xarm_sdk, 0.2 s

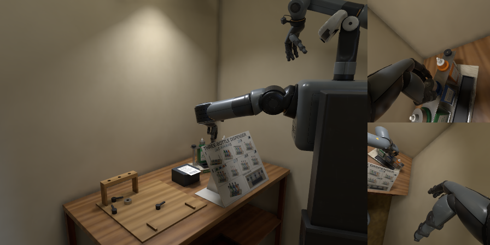R 387 117 691, -7 -39 -92, 89 39 -23, 96, tips 17 -13 122, 29 106 123, 6 107 125, -18 107 121. L 567 546 185, -1 1 -100, -100 1 1, 32, tips 18 -24 123, 26 -73 125, 6 -72 124, -14 -43 56. Base. Camera -967 268 653, 93 29 -23, 29 -96 -1
right.set_servo_cartesian([387.0, 117.4, 690.6, -165.8, 18.9, 118.3])
right.set_gripper_position(850)
right.move_thumb(16.8, -12.8, 121.9)
right.move_index(29.1, 106.0, 123.5)
right.move_middle(5.6, 107.0, 124.6)
right.move_ring(-18.0, 106.8, 121.1)
left.set_servo_cartesian([567.1, 545.6, 185.3, 179.6, 0.4, -90.3])
left.set_gripper_position(282)
left.move_thumb(18.1, -23.7, 123.2)
left.move_index(25.9, -72.6, 124.6)
left.move_middle(5.6, -71.5, 124.4)
left.move_ring(-13.6, -42.9, 56.3)
base.move(0.0, 0.0, 0.0)

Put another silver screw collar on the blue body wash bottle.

right.set_servo_cartesian([387.0, 117.4, 690.6, -165.9, 18.9, 118.3])
right.move_thumb(16.8, -12.7, 121.9)
right.move_index(29.1, 105.9, 123.5)
left.set_servo_cartesian([567.2, 545.9, 185.1, 179.7, 0.9, -72.3])
left.set_gripper_position(327)
left.move_thumb(18.1, -20.7, 123.2)
left.move_index(25.9, -75.6, 124.6)
left.move_middle(5.6, -74.5, 124.4)
left.move_ring(-13.5, -43.0, 56.2)
